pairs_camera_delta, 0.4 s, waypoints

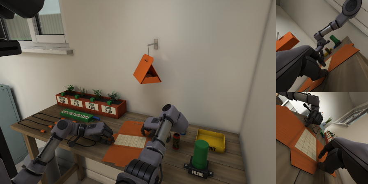R 48 229 879, -18 68 71, -86 -46 22, 3, tips 14 34 124, 22 59 125, 5 44 74, -11 40 66, -27 37 59. L -138 248 828, 69 64 34, -72 61 33, 2, tips 18 -35 125, 22 -59 125, 5 -44 75, -11 -40 66, -27 -37 59. Base. Camera 549, -2 -93 -36

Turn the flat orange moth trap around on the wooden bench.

R: position x=-33 y=+0 z=+2 rotation rx=+0.0 ry=-6.8 rz=-2.2 grip=-3 thumb thumb_x=+4 thumb_y=+6 thumb_z=-1 index index_x=+0 index_y=+0 index_z=+0 middle middle_x=+0 middle_y=+0 middle_z=+0 ring ring_x=+0 ring_y=+0 ring_z=+0 little little_x=+0 little_y=+0 little_z=+0 | L: position x=+4 y=+25 z=-64 rotation rx=-0.4 ry=-1.3 rz=-1.1 grip=-2 thumb thumb_x=-3 thumb_y=-1 thumb_z=+0 index index_x=+0 index_y=+0 index_z=+0 middle middle_x=+0 middle_y=+0 middle_z=+0 ring ring_x=+0 ring_y=+0 ring_z=+0 little little_x=+0 little_y=+0 little_z=+0 | base forward=+0 left=+0 turn_left=+0.0
